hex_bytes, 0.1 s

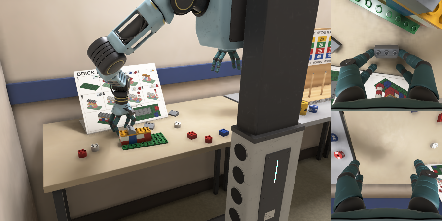R 293 253 1276, 0 100 0, -91 0 -42, 112, tips 19 -66 131, 19 66 131, -19 66 131, -19 -66 131. L -207 489 1083, -6 100 7, -75 0 -66, 46, tips 19 30 131, 19 -32 131, -19 -30 131, -19 30 131. Base. Camera 510, -1 35 94, 100 2 0

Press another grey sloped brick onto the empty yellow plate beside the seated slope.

800800800800800800000800800800800800800800800800800800800800800800800800800BD3800800800800800800800800800800800800800800800
